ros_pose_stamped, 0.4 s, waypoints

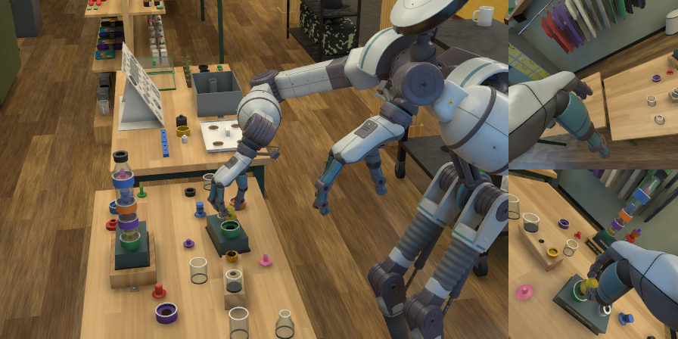R 658 -177 143, 0 -1 -100, 100 5 0, 22, tips 21 36 153, 34 79 154, 9 78 154. L 663 459 503, 1 0 -100, -100 0 -1, 119, tips 22 14 152, 30 -130 154, 6 -130 154. Base. Camera 1311 1374 1123, -38 -81 -45, -90 43 -1
right_pose: {position: {x: 0.6578, y: -0.1768, z: 0.1432}, orientation: {x: 0.689, y: 0.724, z: -0.003, w: 0.002}}
right_gripper: {position: 0.0219}
right_thumb: {thumb_x: 0.0215, thumb_y: 0.0363, thumb_z: 0.1533}
right_index: {index_x: 0.0336, index_y: 0.0794, index_z: 0.1544}
right_middle: {middle_x: 0.0092, middle_y: 0.0778, middle_z: 0.1545}
left_pose: {position: {x: 0.6625, y: 0.4585, z: 0.5030}, orientation: {x: -0.707, y: 0.708, z: -0.002, w: 0.004}}
left_gripper: {position: 0.1190}
left_thumb: {thumb_x: 0.0215, thumb_y: 0.0136, thumb_z: 0.1519}
left_index: {index_x: 0.0299, index_y: -0.1296, index_z: 0.1536}
left_middle: {middle_x: 0.0058, middle_y: -0.1301, middle_z: 0.1545}
base: {forward: 0.0000, left: 0.0000, turn_left: 0.000}

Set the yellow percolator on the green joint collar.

right_pose: {position: {x: 0.6573, y: -0.1768, z: 0.1166}, orientation: {x: 0.689, y: 0.725, z: 0.001, w: -0.003}}
right_gripper: {position: 0.0070}
right_thumb: {thumb_x: 0.0215, thumb_y: 0.0433, thumb_z: 0.1516}
right_index: {index_x: 0.0332, index_y: 0.0768, index_z: 0.1537}
right_middle: {middle_x: 0.0090, middle_y: 0.0737, middle_z: 0.1528}
left_pose: {position: {x: 0.6622, y: 0.4583, z: 0.5029}, orientation: {x: -0.707, y: 0.707, z: 0.000, w: 0.000}}
base: {forward: 0.0007, left: 0.0002, turn_left: 0.000}
